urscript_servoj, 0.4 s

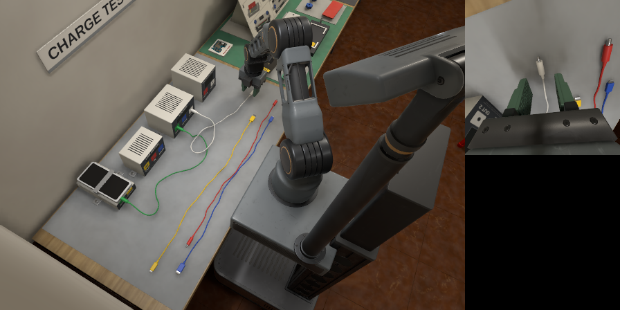R joints 48 45 99 0 36 46, 378 -353 44, 0 0 -100, -100 8 0, 40. Torso joints 541. Base. Camera 41 520 1050, 22 -48 -85, -88 -47 4
servoj([0.8377, 0.7840, 1.7214, 0.0010, 0.6348, 0.8089])
rq_move(145)
set_torso([0.541])
set_base([0.000, 0.000, 0.0000])

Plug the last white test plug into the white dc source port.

servoj([0.8355, 0.8601, 1.7020, 0.0014, 0.5791, 0.8194])
rq_move(197)
set_base([0.000, 0.000, -0.0002])
